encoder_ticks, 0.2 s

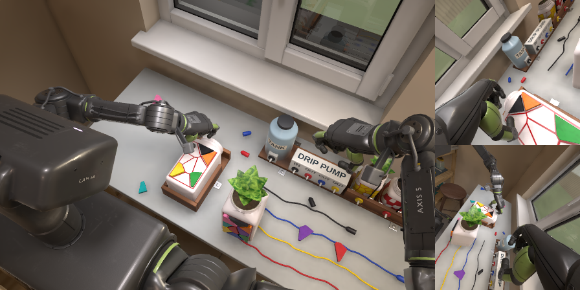R joints 133 74 -121 96 -49 76 128, 423 -339 365, 0 1 -100, 33 94 1, 17, tips 17 24 107, 17 70 108, 6 44 74, -10 40 66, -21 39 59. L joints 57 29 -75 113 34 -75 52, 448 13 132, 0 0 -100, -89 46 0, 27, tips 16 -18 107, 16 -76 108, 6 -43 73, -10 -41 63, -22 -40 57. Torso joints 447. Base. Camera -13 -288 1032, 45 24 -86, 46 -89 0
3563,2893,670,3140,1490,2910,3503,17,17,24,107,17,70,108,6,44,74,-10,40,66,-21,39,59,2694,2382,1194,3336,2432,1199,2643,27,16,-18,107,16,-76,108,6,-43,73,-10,-41,63,-22,-40,57,447,0,0,2048

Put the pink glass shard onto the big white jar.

3563,2892,670,3141,1490,2910,3504,18,17,24,107,17,70,107,6,44,74,-10,40,66,-21,39,59,2733,2447,1223,3330,2522,1237,2539,27,16,-18,107,16,-77,108,6,-43,73,-10,-41,65,-22,-40,57,447,0,0,2048
